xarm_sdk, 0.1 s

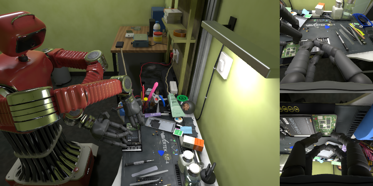R 649 -130 36, 32 1 -95, -8 100 -1, 20, tips 19 -17 147, 18 19 146, -18 8 144, -18 -8 144. L 585 -248 50, 86 -15 -49, -15 -99 5, 0, tips 18 -26 137, 18 -33 157, -18 -10 154, -18 9 156. Camera 652 -708 618, 0 82 -57, 100 0 0
right.set_servo_cartesian([648.5, -129.6, 35.7, -179.2, 18.9, -175.0])
right.set_gripper_position(136)
right.move_thumb(18.6, -17.5, 147.1)
right.move_index(18.4, 18.7, 146.3)
right.move_middle(-18.4, 7.7, 143.9)
right.move_ring(-18.4, -7.7, 143.9)
left.set_servo_cartesian([585.3, -247.9, 49.5, 174.7, -60.2, -3.8])
left.set_gripper_position(0)
left.move_thumb(18.4, -25.8, 136.8)
left.move_index(18.4, -33.4, 156.6)
left.move_middle(-18.4, -10.5, 153.7)
left.move_ring(-18.4, 9.3, 155.7)

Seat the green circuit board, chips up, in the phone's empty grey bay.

right.set_servo_cartesian([648.4, -129.3, 34.1, -179.2, 18.9, -175.0])
right.set_gripper_position(37)
right.move_thumb(18.6, -18.0, 146.1)
right.move_index(18.4, 17.7, 145.8)
right.move_middle(-18.4, 16.8, 145.9)
right.move_ring(-18.4, -16.8, 145.9)
left.set_servo_cartesian([585.5, -247.5, 48.4, 174.7, -60.0, -3.8])
left.move_thumb(18.4, -31.7, 130.9)
left.move_index(18.4, -22.2, 156.1)
left.move_middle(-18.4, -12.9, 154.3)
left.move_ring(-18.4, 9.5, 155.0)
